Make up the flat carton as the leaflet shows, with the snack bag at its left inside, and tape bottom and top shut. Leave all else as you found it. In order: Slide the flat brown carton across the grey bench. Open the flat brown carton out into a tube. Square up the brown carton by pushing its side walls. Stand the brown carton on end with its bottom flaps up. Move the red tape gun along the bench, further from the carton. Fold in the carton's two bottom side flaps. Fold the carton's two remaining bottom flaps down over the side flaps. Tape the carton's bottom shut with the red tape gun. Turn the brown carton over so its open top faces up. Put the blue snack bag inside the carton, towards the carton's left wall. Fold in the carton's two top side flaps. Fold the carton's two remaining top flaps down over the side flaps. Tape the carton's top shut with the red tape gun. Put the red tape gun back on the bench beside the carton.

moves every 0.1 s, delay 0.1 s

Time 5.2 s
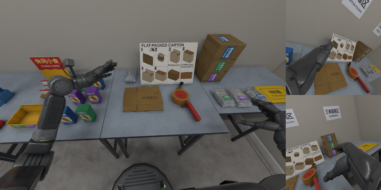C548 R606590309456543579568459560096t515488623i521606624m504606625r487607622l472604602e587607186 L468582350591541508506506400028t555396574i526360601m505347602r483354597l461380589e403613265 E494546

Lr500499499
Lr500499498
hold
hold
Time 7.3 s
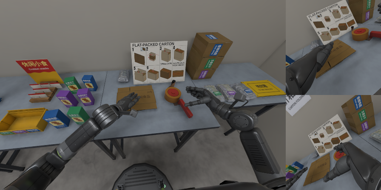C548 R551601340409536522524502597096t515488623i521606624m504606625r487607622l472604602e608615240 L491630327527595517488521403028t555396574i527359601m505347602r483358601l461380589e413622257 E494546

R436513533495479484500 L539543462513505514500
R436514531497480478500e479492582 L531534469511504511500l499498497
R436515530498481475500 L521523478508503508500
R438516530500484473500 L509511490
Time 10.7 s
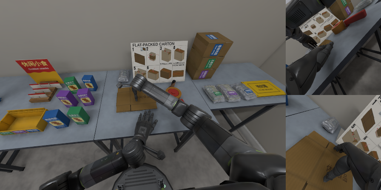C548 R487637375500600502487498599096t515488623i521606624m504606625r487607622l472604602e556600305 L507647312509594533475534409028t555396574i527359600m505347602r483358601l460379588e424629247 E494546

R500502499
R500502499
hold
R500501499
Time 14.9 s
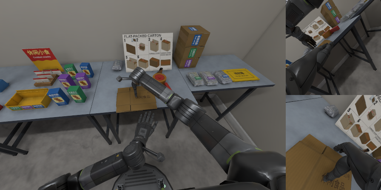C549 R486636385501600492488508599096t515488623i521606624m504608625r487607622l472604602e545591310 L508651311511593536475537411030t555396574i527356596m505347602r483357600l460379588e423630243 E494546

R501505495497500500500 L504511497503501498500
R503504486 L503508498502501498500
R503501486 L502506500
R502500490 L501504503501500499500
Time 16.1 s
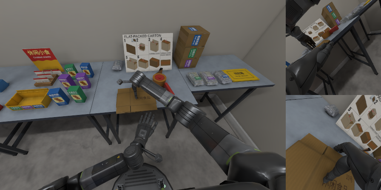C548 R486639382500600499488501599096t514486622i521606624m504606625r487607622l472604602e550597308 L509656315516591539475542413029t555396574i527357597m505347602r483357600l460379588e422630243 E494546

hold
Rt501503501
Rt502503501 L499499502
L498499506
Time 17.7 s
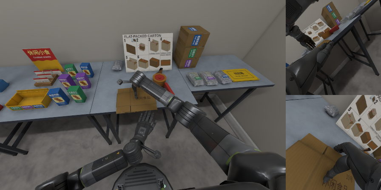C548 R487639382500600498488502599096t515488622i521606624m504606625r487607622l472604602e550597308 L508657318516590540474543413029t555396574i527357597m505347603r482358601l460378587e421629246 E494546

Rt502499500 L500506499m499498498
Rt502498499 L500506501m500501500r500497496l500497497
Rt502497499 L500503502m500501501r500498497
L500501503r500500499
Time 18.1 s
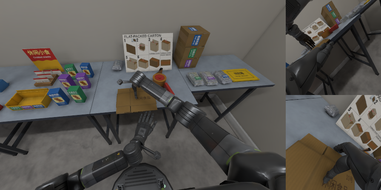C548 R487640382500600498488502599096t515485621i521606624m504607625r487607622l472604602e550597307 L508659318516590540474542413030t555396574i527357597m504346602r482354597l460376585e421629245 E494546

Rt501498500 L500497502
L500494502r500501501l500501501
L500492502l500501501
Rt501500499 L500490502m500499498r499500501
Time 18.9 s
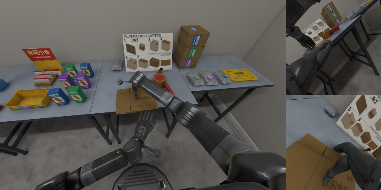C548 R487640382500600499488501599096t515484620i521606624m504607625r487607622l472604602e550597307 L508655319516591539474542413028t555396574i527357597m505349605r483357600l460377585e421629247 E494546

Rt501500500 L500497501m499497496r498496495
Lr498497496
Lm499495494r498497496
Lr498497496
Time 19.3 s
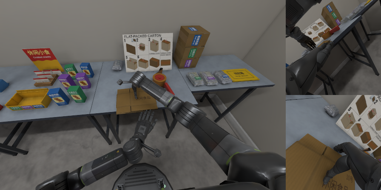C548 R487640382500600499488501599096t515484620i521606624m504607625r487607622l472604602e550597307 L508654319516591539474542413029t555396574i527357597m505348604r483357599l460377585e421628247 E494546

Rt500500501 L499496502m498495494r498496496
L499492503
L499490506m498496494r498497496
L499491508r498499498
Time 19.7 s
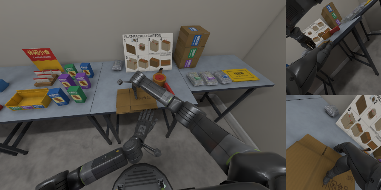C548 R487639382500600499488501599096t515484621i521606624m504607625r487607622l472604602e550597308 L508653319516591539474542413029t555396574i527357597m505347602r483355598l460377585e421628248 E494546

Rt501500500 L498495510r498501500
L498500510m497497496r498496494
L498502508r500499497
L498501505m494495495r501497496
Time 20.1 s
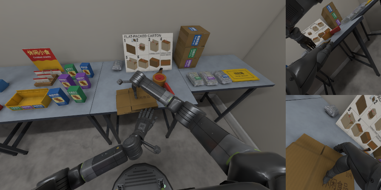C548 R486639382500600498488501599096t516486621i521606624m504607625r487607622l472604602e550597307 L508653322516591539473542413028t555396574i527357597m507349603r482357600l460377585e422628249 E494546

Rt499499499 Lr501497495
Lm493495495r501500499
hold
L497498502m492494493
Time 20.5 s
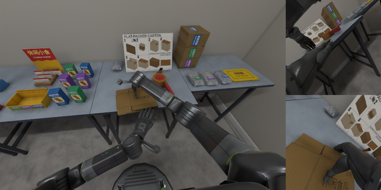C548 R486639382500600499488501599096t516486621i521606624m504607625r488607621l472604602e550597307 L508654322516591539473542413029t555396574i527357597m507348604r483360603l460377585e421628250 E494546

L492498501500497500500r499496494
Rt499499500 L485498500500496501500m492494492r499495494e492498498
Rt498499500 L481498499499496501500r499495494
L480498498499496501500m495494492
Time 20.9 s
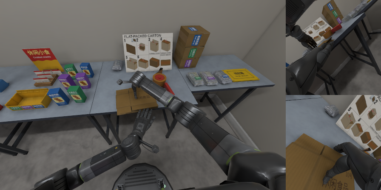C548 R486639382499600498488501599096t516484620i521606624m504607625r488607622l472604602e550597307 L504654322513591538475541412029t555396574i527357597m503347603r483358601l460377585e419627249 E494546

L478498499500496502500m496494492
R502504499500500499500 L478499499500496502500r499498496
R503501501495500498500t497501500 L480500502r499498496
R502497503490500498500t496501500 L485500504500497500500m497495494r499498496
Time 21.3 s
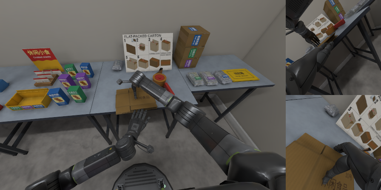C548 R487639382501600495489505599096t516484620i521607624m504607625r488607622l472604602e549596308 L495654322509592538477539411030t555396574i527357597m502345600r482356599l460377585e414626247 E494546

R501494504487500499500 L490501507500498499500r500498496
R500493503487500499500t499502501m500499500 L494502509m499498497r500499496
R500495501489500499500t501503502i500497501m500498500e486479509 L495502511499500498500m500499498r500502501
R500496500492500499500t502503502e489482508 L495500512499501498500i499501501m501499499r499501499
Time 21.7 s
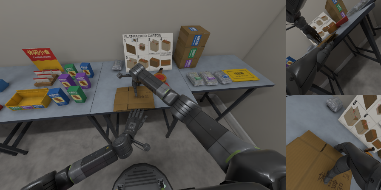C548 R487637383502598479489521597096t513486622i521609623m504608625r488607621l472604602e542588311 L493655324510592538478540411031t555396574i528357597m501344599r484356598l460377585e412625247 E494546

R500497500494500499500t502501501i500495502e491484506 L494499512498501498500m502500499r498499497
R500497500494500499500i500494502m500497501 L494498511497501499500m503501501r498498496
R500498500493500499500m500496501 L493497510496501500500m502502502r497496495
R500498499493500499500i499493502e487483503 L492497509496502501500m502502503r498499499
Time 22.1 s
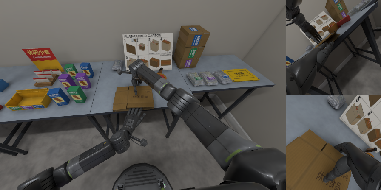C548 R487635384503596471489529595096t515487623i521609623m504607625r488607621l472604602e538582313 L491655329513592536477538410031t555396574i527357596m504345600r483355595l460377585e410623250 E494546

R500498499494500499500i499493503 L492497507494502502500i499501502r498500500
R500498499494500500500i500492503 L493496505492502503500m501503503r499501501e492488519
R500499499495500500500i500491503 L496495501490502505500m500503503
R500499499495499500500i500490503m499499500 L496496498488502506500i500500501r499500501
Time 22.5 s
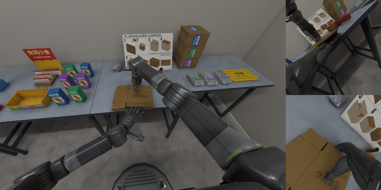C548 R487634385504594465490535593096t515487623i521608623m504605625r488607622l472604602e533575314 L488653330511595529473531409030t555396574i526357597m506345600r482355595l460377585e407619255 E494546

R500500499495499499500 L497497497487501506500m499503504
R501497498495500499500i501492503m500501500 L497497498487501506500r499501501
R504488499e501487502 L498498499489501505500i500501501m498505506
R507478500500500500500i501491503m500502500e526498510 L498499500491500504500i500502502m498505506r498501501
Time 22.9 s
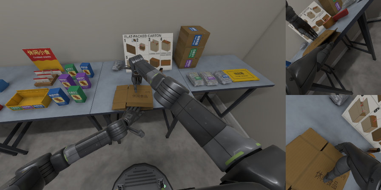C548 R487632385504592461490539591096t515487623i521607624m504605625r488607622l472604602e527568314 L487651329506598517470518406032t555396574i527355595m506344599r483354595l460377585e408617261 E494546

R510473500m500501500e534498510 L499501500492499503500i500502503r498502503
R514467499501501502500e537496510 L499501499491499503500i500501501m497506507
R521464498502504503500e545497511 L498501498489499503500i500501501r499504505
R531464498502509505500i499495501 L498501498488499504500i501501501r498503504
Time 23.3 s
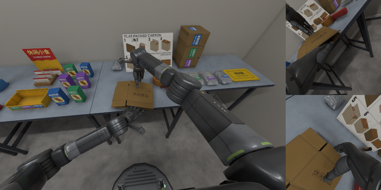C548 R492620386502593463491537593096t515487623i522602626m504606625r488607622l472604602e542567318 L487649328503599511470512405031t555396574i526356596m505345600r482353594l460376584e408615264 E494546

R539472497502513507500i499498500 L499501498488499504500i501500500m497506507l500501501
R543478495502516508500i499506498 L499501498488499504500i501501501r499504505
R544480495502517509500i500507498 L499501498488499504500r499505506
R544480495502517509500i500505499 L499501498487499504500i501502502r500506507
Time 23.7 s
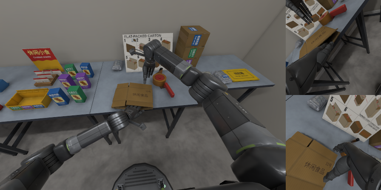C548 R508610384485594468507533594096t515487623i521603625m504606625r488607622l472604602e565570318 L487647328500600503470503405032t555396574i526355595m505343598r481353594l460377585e409614268 E494546

R544480495502517509500 L499501498487500504500i501503503m497508509r500506507
R543480495502517509500i500501500 L498502498487500504500i501504504m497509510r500507508
R543481495502517509500 L498503497487500504500i502504504
R534485495501513507500 L499504497487499503500i502504504m497510511r501507508
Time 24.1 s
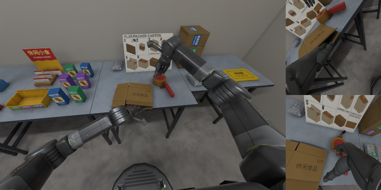C548 R524602383467591477526532591096t515487623i521606624m504606625r488607622l472604602e584573313 L487645328498600494470494405032t555396574i526356595m504343598r481354596l460377585e411612272 E494546

R517492497 Li502504504m498511511
Li502503504m498512512
R498500501 L497509497i503503503m498513512r502507508
R499499501500500500500 Li503503504
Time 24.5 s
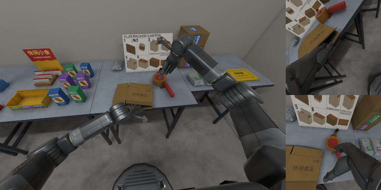C548 R529601382462590479529533590096t515487623i521606624m504606625r488607622l472604602e588573311 L487644328498600492470492405031t555396574i526356596m504344599r481354596l460377585e412612273 E494546

L497509496492500503500i502504504
Li502503504m498513512r502507507
Lm498513513
Lm498513513r502506506
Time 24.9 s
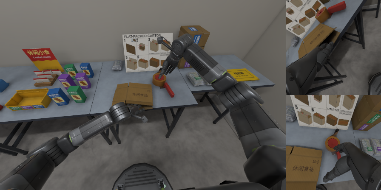C548 R529600382462590479530533590096t515487623i521606624m504606625r488607622l472604602e587573311 L487644328497600492470492405030t555396574i526357597m504345599r482355597l460377585e412612273 E494546

Rt517509502i501507497m500503500 Lm498514513r502507507
Rt547539497i503520490m500512497r499507498l499502499 Lm498514514
Rt559569480i504529482m500528492r498521491l496506496
Rt538588460i505531476m501536484r496526486l492512490 Lm498515514
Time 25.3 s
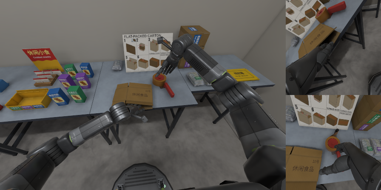C548 R529600382462590479530533590085t562522620i524623615m504620623r487616619l471606601e587573311 L487644328497600492470492405030t555396574i527357597m504345600r482356598l460377585e412612273 E494546

Rt496581454i503519482m501528484r496527481l491514488 Lm498515515r502506506
Rt477551470m501518485l492513487
Rt484521487r499509491 L498510495
Rt490507497i500503496m500505495r499504495 Lm498516516
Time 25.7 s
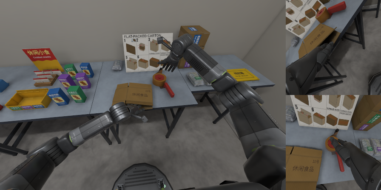C548 R529600382462590479530533590030t560601576i526640601m505651604r483642600l461621588e587573311 L487644328497600492470492405030t555396574i527357598m504345600r483356598l460377585e412612273 E494546

R498501498500502501500l499502497 L498510495492500502500i503502502
R490506488498510505500 L498509495490500499500
R482512477496519510500t498501499i501503496 L498508495489500496500
R477516470495524513500t501500499 L498508495489500495500
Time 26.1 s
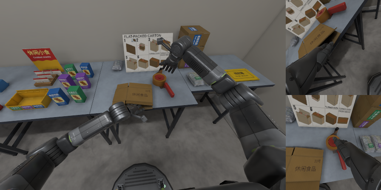C548 R525603378454587483538537584028t555603575i526641601m505653602r482645597l461620588e589577310 L487644328502600491470491405030t555396574i527358598m504346601r483356599l460377585e411612272 E494546

R476517470495526514500t500500499 L498508495490501496500i502501501
R475517470495526514500 Lr501504505
R475517469495526514500 Li501501500m498517516
R475516469495525514500 Lr501503504
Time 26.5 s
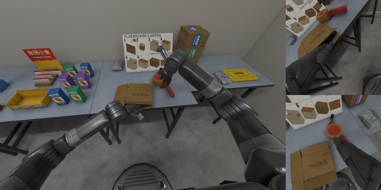C548 R515609366434575498557551564028t555604574i527641601m505653602r482645597l461620589e589588304 L487643328507599489469491405030t555396574i528358598m504346601r483356599l460377585e410612271 E494546

R475517469495526514500 Li501500500
R475517471495525513500 Lr501504505
R477518474495522512500 Li499500500r501505505
R481520482497515508500 Lr501506506
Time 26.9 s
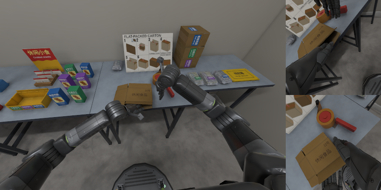C548 R504616355424563518564566539028t555603574i527641601m505653602r482645597l461620589e586599299 L487643328507599488469491405030t555396574i528358598m504346601r483356599l460377585e410612271 E494546

R486520492498507504500 Lm499518515r501503502
R488513498e493505499 Li499501501r501502502
R489502500e493499504 Li499499500m499517515
R488493501 Lm499517516r501502502
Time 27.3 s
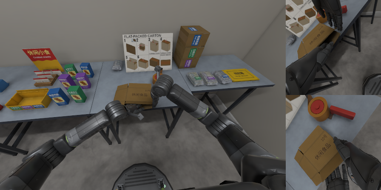C548 R499621353423560521564569534028t555603574i527641601m505653602r482645597l461620588e582603298 L487644328507599488469491405030t555396574i527357597m504346601r483356599l460377585e410612271 E494546

R488488501 Lm499518516
R487486501 Li500500499
R486485500i500503496l500502498 Li500499499r500502501
R484484501l501501498 Li501500500m500518516r500501501
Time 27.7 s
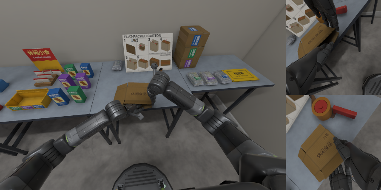C548 R495617353424561521564569534029t555603574i527641600m505653602r482645597l459623586e577601301 L487643328507599488469491405030t555396574i526356596m503347602r483357599l460377585e410612271 E494546

R484486501i500503495l501501498 Lm500518516r500501501
R488490500i500503495r500499501l501498501 Li502500500r500502502
Ri500503495l502497502 Li503501501r500499499
Ri500503494l501499500 Li504502502m500517515r500499499
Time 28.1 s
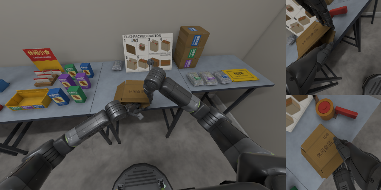C548 R492613354424562521565568534030t555603574i527642599m505654601r482645597l460623585e574600304 L487643328507599489469491405031t555396574i524354594m504348603r483358600l460377585e410612271 E494546

R496500501500500502500i499503494m499498502l501500499 Li505502502r500497498
Ri499503493l501499499 Li505504504m500516515
Ri499504492m500498503r501500501l501497501 Li506505505m500515514
R493498500i500503493m500498503l501499499 L500510496492501501500
